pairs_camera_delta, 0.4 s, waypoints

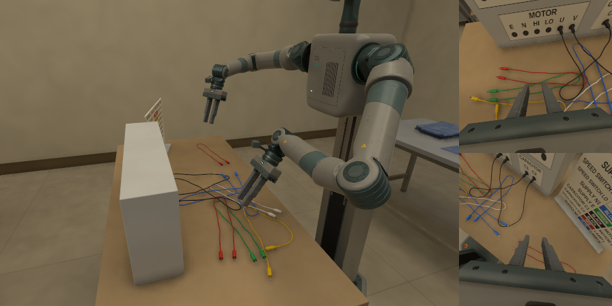R -111 -170 1405, -25 96 12, -75 -27 61, 34. L 51 169 968, -54 83 15, -34 -38 86, 34. Base. Camera 646, 1 -92 -40

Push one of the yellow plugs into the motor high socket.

R: position x=+0 y=+0 z=+0 rotation rx=+0.1 ry=+0.0 rz=+0.0 | L: position x=+93 y=+69 z=-103 rotation rx=-0.2 ry=-0.8 rz=-0.1 | base forward=+0 left=+0 turn_left=+0.0
